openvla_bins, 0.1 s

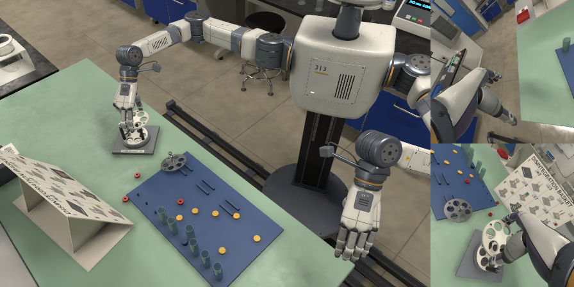R -289 -89 1268, 6 67 74, -22 73 -65, 91, tips 15 -5 124, 24 101 125, 6 101 126, -11 43 56, -22 42 51. L 308 211 837, 6 67 74, 36 -70 61, 96, tips 15 12 123, 21 -106 124, 4 -106 125, -13 -107 122, -28 -104 102. Base. Camera 1008, -6 -67 -74

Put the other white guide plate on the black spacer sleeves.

123 128 134 128 129 129 203 128 128 128 128 128 128 128 128 128 128 128 128 128 128 128 128 128 128 128 128 128 255 128 128 128 128 128 128 128 128 128 128 128 128 128 128 128 128 128 128
